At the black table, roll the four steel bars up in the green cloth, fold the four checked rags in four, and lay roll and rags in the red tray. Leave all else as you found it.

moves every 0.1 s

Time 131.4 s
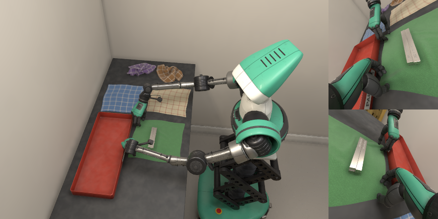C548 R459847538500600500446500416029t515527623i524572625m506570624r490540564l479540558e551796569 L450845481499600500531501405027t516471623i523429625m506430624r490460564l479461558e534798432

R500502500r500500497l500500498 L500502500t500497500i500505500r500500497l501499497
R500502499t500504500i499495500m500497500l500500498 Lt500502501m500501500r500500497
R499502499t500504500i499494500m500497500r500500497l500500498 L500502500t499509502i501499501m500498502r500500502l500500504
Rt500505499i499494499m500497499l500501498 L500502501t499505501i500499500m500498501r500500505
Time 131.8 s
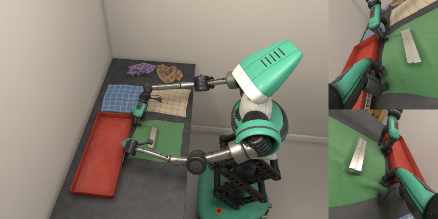C548 R459847537500600500446500416021t516532623i523569625m506566624r491540560l479540555e551796569 L450845481499600500531501405024t515471624i524431625m506432625r490460562l479461556e534798433

R499502500i500494499m500497499r499500497l500501498 Lt500504500i500501500m500500501r500500502l500500502
R499502499t500501500m500498500l500501498 L499502502t500499500i500503500m500502500r500500502l500500501
Rr500501498l500501498 Lt500495499
R499502499t500502500i499496500m500498501 L499502502t501488498i499505499m500504499r500499499l500500499
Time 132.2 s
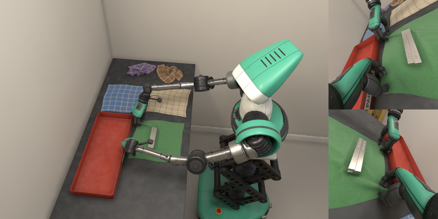C548 R458847537500600500446500416015t516535623i524566625m506563624r490541558l478541552e551796568 L449845481499600501531501405024t515472624i524432625m506433625r490461565l479461559e533798433

Rt501506498i499494499m500496499r500502499 Lt502481495i499509498m499508497r500500497l500500497
R499502499t501508498i499493499m500495499 L499502502m499508497r500500497l501500497
R499502500 Lt501489496i499508498m500507498r500500497l501499497
R499501499t500506498i500495499m500497499 L499501502t500498500i500503500m500503500r500500497
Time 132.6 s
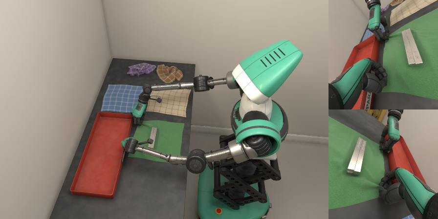C548 R458847536500600500446500416003t517542621i523559624m506559623r490542557l478541552e551796568 L449846482499600500531500405000t517454619i523441623m506442622r491460561l479461556e533797434

Rt500505498i500496499m500496499r500501499 Li500502500r500500497l500500498
R499501499t500505498i500496499 L500501501t499503502i500501500m500500501r500499497l500500498
R499501499t500505499i499496499m500497499 L500501501t500499500i500502499m500502500l500500498
R499501499t501508497i499495498m499495498 L500501502t500500501i500501500m500501500l500499498
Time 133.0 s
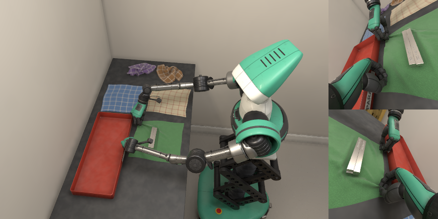C548 R458847536500600500446500416000t516544620i523557623m506557623r490543556l478541551e550796567 L449846483499600500531500405000t516455620i523443623m506444623r491460558l479460553e533797434

R499500499t501510496i499494498m499494498 Lt500495498i500503499m500503499r499499499
R499501498t501513494i499492497m499493497 L499501502t500496499r499499499l500499499
R499501498t502516493i499490497m500492497 Lt501490496i499506498m500505498r499499499l500499499
R499501498t502518491i498489496m500491496 Lt501493497i499505499m500503499r500498499l500499499
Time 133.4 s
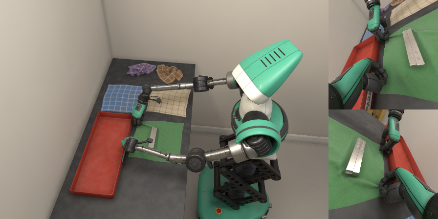C548 R457847535500600500446500416000t517545620i523557623m505554622r490543556l478541551e550795567 L449846483499600500531500405000t516454620i523444623m506446622r490459556l478459552e533796435

Rt502520490i498487495m500491495 L500501502t502485493i498509497m500507497
R499501498m500490495 Lt502484492i498510496m500508497
Rt502519491i498488496m499491496l500501499
R499501499500499500500m499491496 Lt502486493
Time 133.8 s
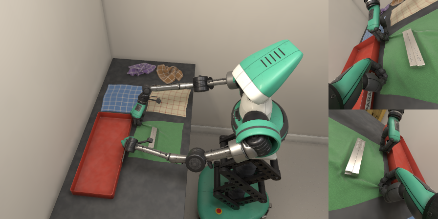C548 R457847535500600500446500416000t517545621i524557624m507554623r490543556l478541551e550795566 L449846484499600500531500405000t516452620i522444624m506448622r490457555l478458551e533796435

Rt501517492 Lt501488494i499509497m499505497
Rt502521490i497486495m500490495 L499500501
Rt502523488i497485494m499489494 Lt503480489i498513495m499509495
L499501501t503479489i498513495
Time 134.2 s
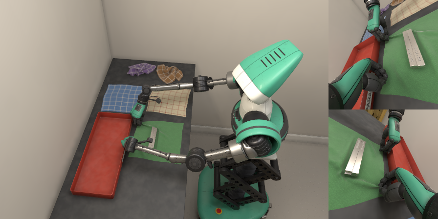C548 R457847535500600500447500415000t517545621i524556625m506553623r490543556l478542551e549795566 L449846484500600500531500405000t516451620i523445624m506449622r490457555l478458551e533796435

Rt502524488i496485494m499488494 Li497513494m499509495
Li497514494
Lt503480488m499509495
Rt502524487i497483493
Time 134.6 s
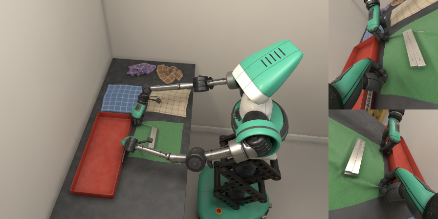C548 R457847535500600500447500415000t518545622i523557625m508553624r490543556l478542551e549795566 L449846484499600500531500405000t516449620i524445624m505450621r490457555l478458551e533796435

Lt503480489m500508496
Rm497487493
Rt501525487
Li496515494m500507496
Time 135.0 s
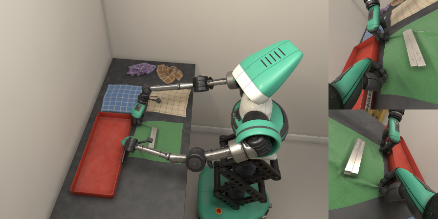C548 R457847535500600500447500415000t517546621i524556625m504552623r490543556l478542551e549795566 L449846484499600500531500405000t516449620i524445624m505452621r490457555l478458551e533796435

Lm500508496
hold
Lt504480488i498516493
hold
hold
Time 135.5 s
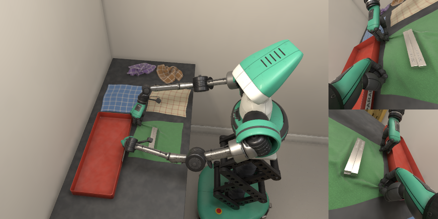C548 R457847535500600500447500415000t517546622i524556625m503551623r490543556l478542551e549795566 L449845484499600500531500405000t515449620i523445625m504454621r490457555l478458551e533796435

hold
L499500500t504480489m501506497
L500498500t503488494i498511496m501503499r500501502l500501501
L500495500500501499500t501504501i500503499m502495502r500501504l501502506
L500493500500502499500t500515504i501498500m502489504r500502508l501502505
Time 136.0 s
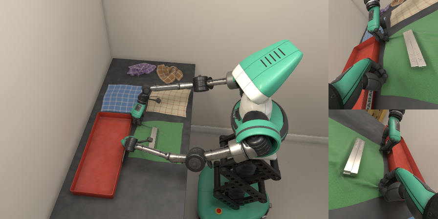C548 R457847535500600500447500415000t517546622i524556625m503551623r490543556l478542551e549795566 L449844484500600500530500405000t516451620i524444625m505452621r490459558l478460554e533796435

L500493501500502500500t499518504i500495500m501486504r500501506l501501506
L500495501t498513504i500498500m501490504r500501504
L501498501500501500500t499511501i500494500m501491501r500500503
Lt500504500i500497500m501497500l500500501
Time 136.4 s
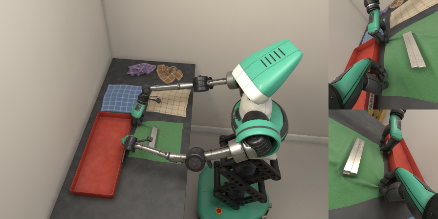C548 R457847535500600500447500415000t517546622i524556625m503551623r490543556l478542551e549795566 L449843484500600500528500404014t515467624i524439625m506438625r490460565l479461559e532795435

L500500500500502500500t500507500i500494500m500494500r500500502l500500501
L500500500t500503500i500497500m500498500
Lt500506500i500494500m500494500
L501500501500501500500t500503500i500497500m500497500
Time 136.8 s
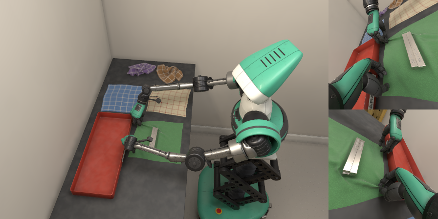C548 R457847535500600500447500415000t517546622i524556625m503551623r490543556l478542551e549795566 L449843484500600500527500404025t515473624i524433625m506433625r490460566l479461560e532795435

Lt500506500i500494500m500494500
L501500501500501500500t500503500i500497500m500497500
L501500500500501499500t500506500i500495500m500494500
L501500500500502499500t500503500i500498500m500497500
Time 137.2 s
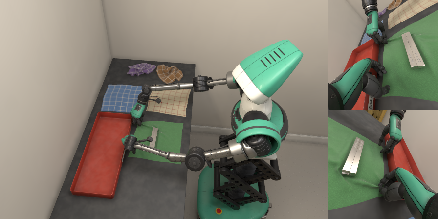C548 R457847535500600500447500415000t517546622i524556625m503551623r490543556l478542551e549795566 L450843484500600500525500403034t515477624i524428625m506428625r490460566l479461560e532795435

Lt500506500i500495500m500494500
Lt500503500i500497500m500498500
L501500501500501500500t500506500i500494500m500495500
Lt500503500i500498500m500498500
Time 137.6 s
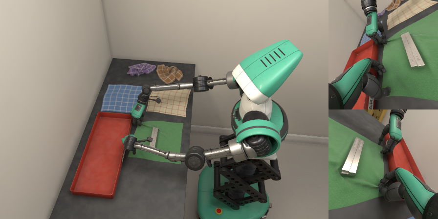C548 R457847535500600500447500415000t517546622i524556625m503551623r490543556l478542551e549795566 L450843484500600500523500403047t515484624i524422625m506422625r490460566l479461560e532794436

L501500501500501500500t500505500i500496500m500495500
L500501500500501500500i500497500m500497500
hold
hold
L500501500
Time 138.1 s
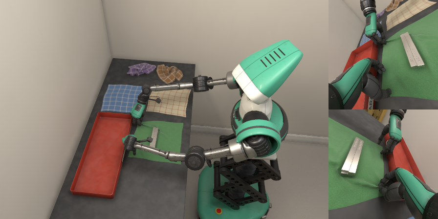C548 R457847535500600500447500415000t517546622i524556625m503551623r490543556l478542551e549795566 L450843485500600500522500403053t514488624i524419625m507419625r490460566l479461560e532794436

L500502500
L500504500
L500505500
L500506500
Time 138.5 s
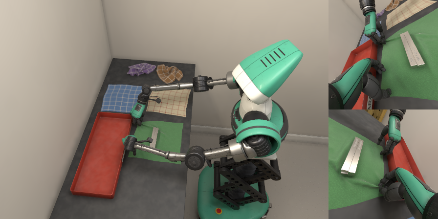C548 R457847535500600500447500415000t517546622i524556625m503551623r490543556l478542551e549795566 L450844485500600500522500403054t514488624i524419625m507419625r490460566l479461560e532794436

L500506500
L499504500
L500504499
hold
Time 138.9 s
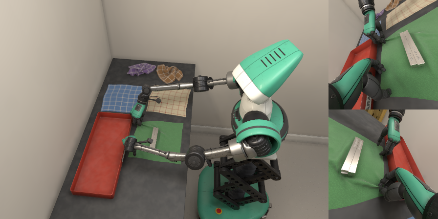C548 R457847535500600500447500415000t517546622i524556625m503551623r490543556l478542551e549795566 L450845485500600501522501402053t514488624i524419625m507420625r490460566l479461560e532795437

hold
Lt501499500
Lt501494500i500502500m500502500r500500499
L500504500t501490500i500505500m500504500r500500497l500500497
Lt501488499i500506500m500505499l501500497
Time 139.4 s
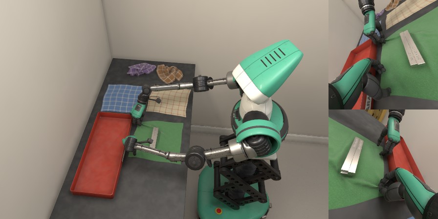C548 R457847535500600500447500415000t517546622i524556625m503551623r490543556l478542551e549795566 L450845485500600501522501402048t515484624i524421625m507421625r490460565l479461559e532795437

Lm500504500r500500497
Lt500496500i500504500m500503500r500500497l501499498
Ll500500498
Lt499501500
Lt499504500i500501500m500499500r500500502l500500501
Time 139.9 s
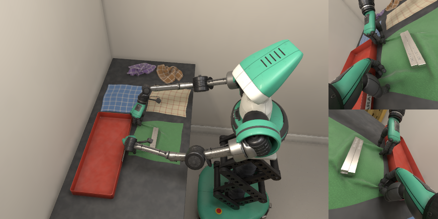C548 R457847535500600500447500415000t517546622i524556625m503551623r490543556l478542551e549795566 L450845485500600501522501403036t516476624i524424625m507426625r490460561l479461555e532795437

Lt499506501i500499500m500498501r500499504l500500504
Lt500506501m500498501r500500504
Lt500500501i500501500m500500501r500500503
L499504499t501494500i500503500m500502500r499500500
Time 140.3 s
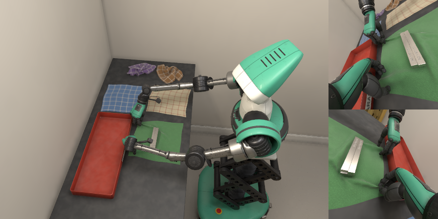C548 R457847535500600500447500415000t517546622i524556625m503551623r490543556l478542551e549795566 L450845485500600501522501403040t515480624i524424625m507425625r490460565l479461559e532795437

Lt501490498i499506499m500505499r500500497l500500497
Lt501490498r500500497l501500497
Lt500496499i500503500r500500497
Lt499501501r500500497l501499498
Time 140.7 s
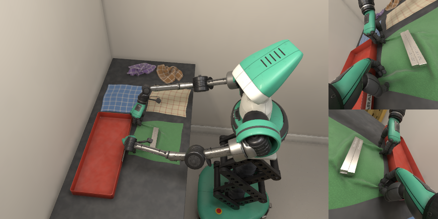C548 R457847535500600500447500415000t517546622i524556625m503551623r490543556l478542551e549795566 L450845485500600500522500402026t516470623i523429624m507429624r490460562l479461556e532794437

Lt500500501i500501500m500501500l500500498
L501504499i500501500r500499498l500500498
Lt500494499i500504500m500504500l500499498
L500504500t501489497i500507499m500506499r500499498
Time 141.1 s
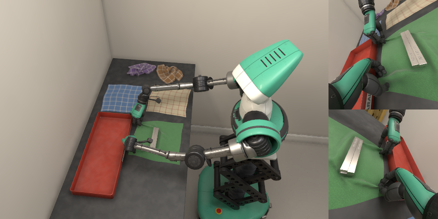C548 R457847535500600500447500415000t517546622i524556625m503551623r490543556l478542551e549795566 L450845485500600500522501403024t515470623i523430625m506431624r490459559l479460554e532794437

Ll500499498
Lt501488496i499509498m499507498r499499498
Li499507499
L500504499t501486494i499511497m500508497r500499499
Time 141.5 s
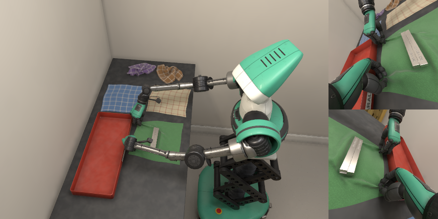C548 R457847535500600500447500415000t517546622i524556625m503551623r490543556l478542551e549795566 L450846486500600501522501402002t517456619i523439623m506439622r490458557l478459552e532794438

Lt501489496i499508498m500507498r500499499
Lt501488495i499508498m500507498
Li499509497m499507498l500499499
L500503500t502486493i499511496m499509497
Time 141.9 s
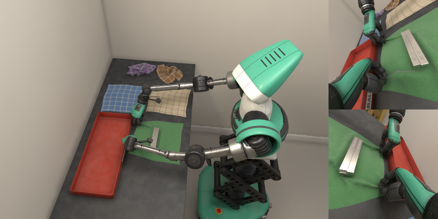C548 R457847535500600500447500415000t517546622i524556625m503551623r490543556l478542551e549795566 L450846486499600500522501402000t517452619i523441624m505444622r490457556l478458551e532794438

Lt502485493i498512496m500509497
Li498512496
Lt501486494
Lt502482491i498514495m499510496
L500504500t502481490i498515495m499511495
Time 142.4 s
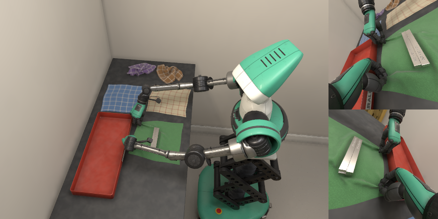C548 R457847535500600500447500415000t517546622i524556625m503551623r490543556l478542551e549795566 L450846486500600500522501403000t517452620i523441624m506445623r490457556l478458551e531794438

Lr500499499
Lt502480489i498516494m499511494
L501504500t502479489
hold
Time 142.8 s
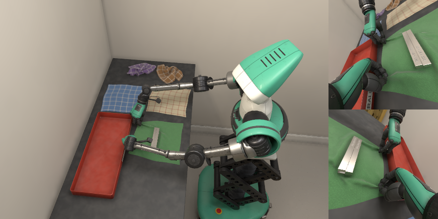C548 R457847535500600500447500415000t517546622i524556625m503551623r490543556l478542551e549795566 L450846486500600501522501403000t517452620i524442625m505446623r490457556l478458551e531793438

Lm501510495
Lt502478488
hold
Li496516494m499510495
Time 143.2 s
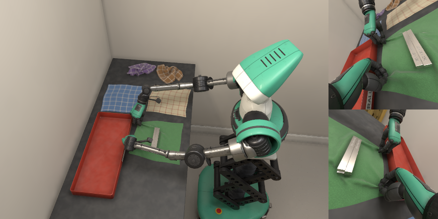C548 R457847535500600500447500415000t517546622i524556625m503551623r490543556l478542551e549795566 L450845486500600501522501403000t518452620i525442625m506447622r490457556l478458551e531793438

hold
hold
Li496517493
Lt501478488
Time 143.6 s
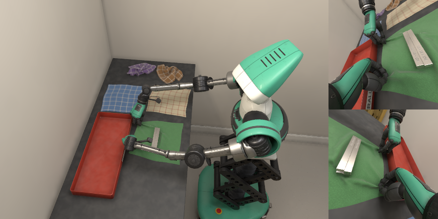C548 R457847535500600500447500415000t517546622i524556625m503551623r490543556l478542551e549795566 L450845486500600501522501403000t518452620i525442625m504450621r490457556l478458551e531793438

hold
hold
Lt503487492m501503499
Lt503491495i497509496
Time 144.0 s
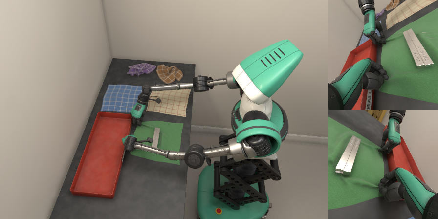C548 R457847535500600500447500415000t517546622i524556625m503551623r490543556l478542551e549795566 L450846486499600500522501403000t516440615i524450622m505455619r490457556l478458551e532794438

Lm500503499
Lt502490494
Lm500502500
Lt503490494
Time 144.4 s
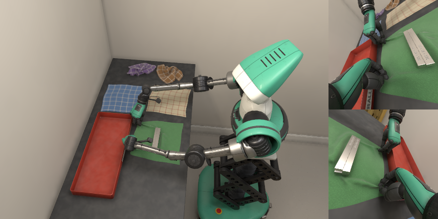C548 R457847535500600500447500415000t517546622i524556625m503551623r490543556l478542551e549795566 L450846486499600500522500403000t516439615i524450622m505457618r490457556l478458551e532794438

hold
Li497510496m500502499
R500501499 L501502499
R500500499500500501500 L501501499500500500500
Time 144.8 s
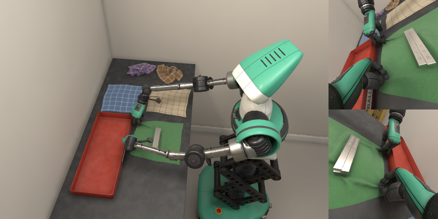C548 R457847535500600500447500415000t517546622i524556625m503551623r490543556l478542551e549795566 L450846486499600500522500403000t517439616i525451623m505457618r490457556l478458551e532794438

Lt502489493m500503499
hold
R501500500
hold
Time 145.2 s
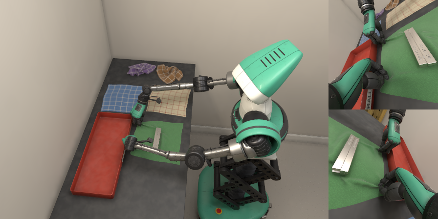C548 R457847535499600500447499415000t517546622i524557625m503551623r490543556l478542551e550795567 L450846486499600500522501402000t518439616i525451623m505457619r490457556l478458551e532795437

hold
L500500500500500500500
hold
R500499500 L500499500
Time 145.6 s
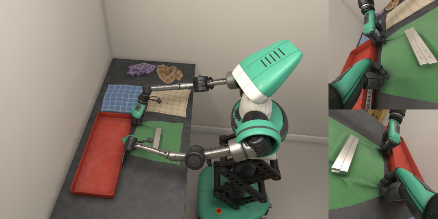C548 R457847535499600500447499415000t517546622i524557625m503551623r490543556l478542551e550796567 L450846486499600500522501402000t518439616i525451623m505457619r490457556l478458551e532795437

R501497500500500501500 L501497500
R501494500 L501494500500500501500
R502492501500500502500 L502491500500500502500
R502490501500500502500 L502489500500500502500
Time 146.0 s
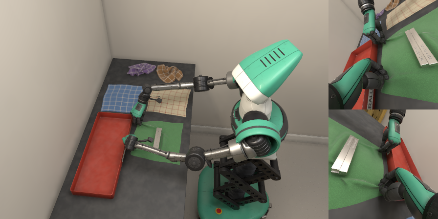C548 R457845535497600500447499415000t517546622i524557625m503551623r490543556l478542551e551796568 L450844486497600500522501402000t518439616i525451623m505457619r490457556l478458551e533796436

R502491501501500502500 L503490500501500502500
R501492500 L502492500
R501495500500501501500 L501495500500500501500
Lt501491494i495509496m500502499
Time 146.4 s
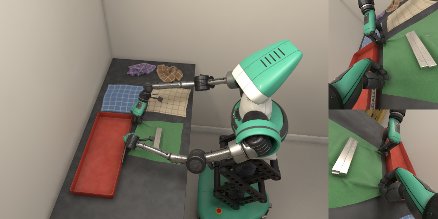C548 R458842535495600501447498415000t517546622i524557625m503551623r490543556l478542551e552797570 L451841486495600501522502403000t518439616i525451623m505457619r490457556l478458551e534798434

Lt499498500i497505498m499498501r500499498l500499498
Lt498505503i499502499m499493503
Lt498513506i500498501m500489505r500499498
Lt498516507i501497502m500489505r499500500l500501501
